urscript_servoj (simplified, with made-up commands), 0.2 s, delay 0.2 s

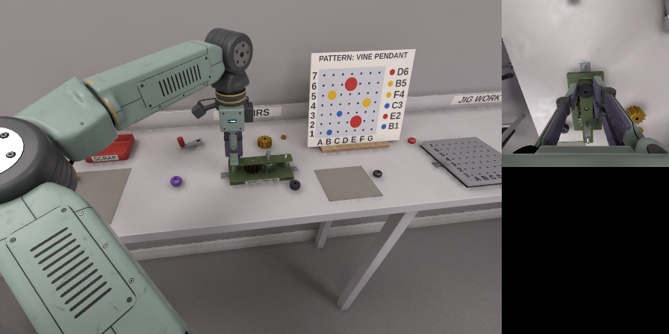R joints -57 113 81 97 67 96 -137, 719 39 71, 0 0 -100, 100 7 0, 25. Torso joints 556. Camera 240 -1 444, 76 0 -66, -1 -100 0
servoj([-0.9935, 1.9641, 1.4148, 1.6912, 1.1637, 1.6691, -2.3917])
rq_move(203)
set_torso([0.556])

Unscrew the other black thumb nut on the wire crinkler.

servoj([-1.0015, 1.9846, 1.4360, 1.6948, 1.1435, 1.6424, -2.7761])
rq_move(181)
set_torso([0.557])
